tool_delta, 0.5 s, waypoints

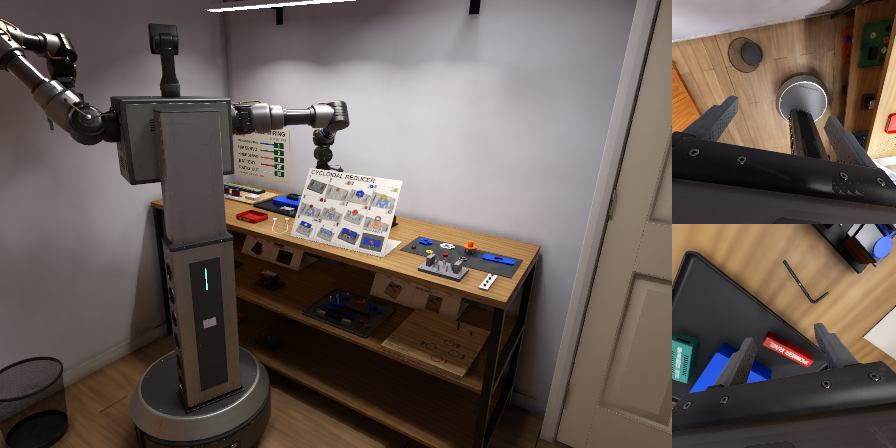R -51 555 2009, 0 100 0, 28 0 -96, 74. L -990 201 1655, 0 100 0, 82 0 57, 110. Base. Camera 639, 1 32 95, 100 -2 0

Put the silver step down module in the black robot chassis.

R364466502500500427500 L500500500 B500500500
